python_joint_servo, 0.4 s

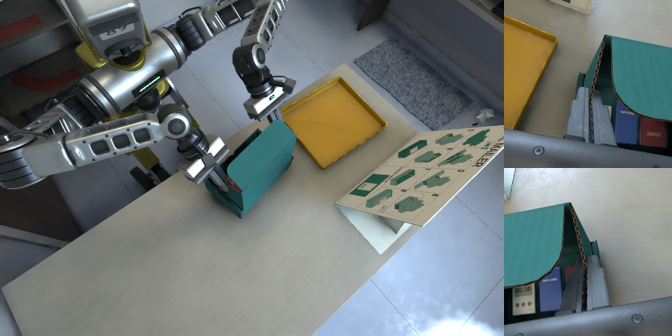R joints 137 27 -111 102 -85 69 69, 501 -76 174, 62 5 -79, 8 -100 0, 2. L joints 133 39 -106 107 -89 76 66, 498 139 174, 62 -2 -79, -4 -100 0, 2. Torso joints 236. Base. Camera 685 -224 854, -23 31 -92, 73 68 5
right.servo_j([2.395, 0.477, -1.940, 1.788, -1.477, 1.209, 1.205])
right.gripper.move(0.002)
left.servo_j([2.322, 0.681, -1.845, 1.869, -1.561, 1.322, 1.146])
left.gripper.move(0.002)
torso.move(0.236)
base.move(0.000, 0.000, 0.000)

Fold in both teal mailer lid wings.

right.servo_j([2.478, 0.361, -2.046, 1.986, -1.733, 1.213, 1.771])
right.gripper.move(0.000)
left.servo_j([2.356, 0.607, -1.924, 2.090, -1.854, 1.361, 1.689])
left.gripper.move(0.000)
